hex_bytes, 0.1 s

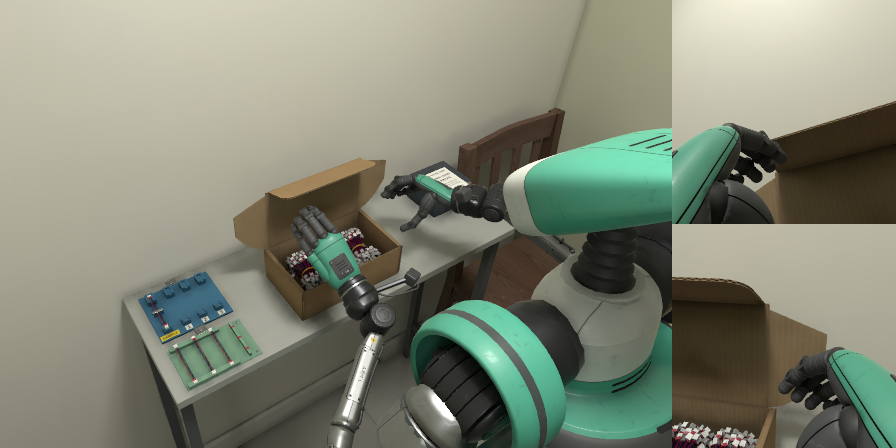R 149 772 964, -73 68 -1, -40 -42 82, 72, tips 12 -1 123, 21 86 126, 4 86 125, -13 86 122, -27 87 110. L -17 722 829, -41 24 88, 39 92 -7, 75, tips 15 -4 125, 21 -94 126, 4 -94 126, -12 -90 121, -27 -90 109. Base. Camera 1731, 1 65 76, 100 -2 0

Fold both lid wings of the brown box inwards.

7BE89B7A47708D18F44DA8008008008008008008008008008008008008008008007047D181478C8BE6A95E17F38EE8127FF7928008007E180A80081180080481B806800800800
